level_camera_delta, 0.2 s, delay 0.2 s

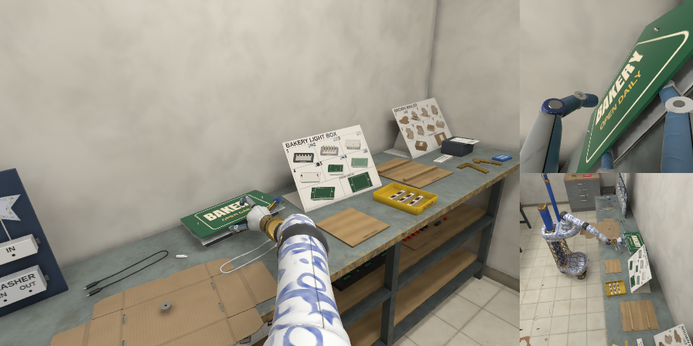R -114 503 938, -57 6 82, 2 100 -5, 101, tips 0 -22 142, 66 40 147, -65 41 146. Base. Camera 594, -4 36 93, 99 10 0

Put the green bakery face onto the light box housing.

R514500480502500501541t500446505i505501500m491501500 B500500500
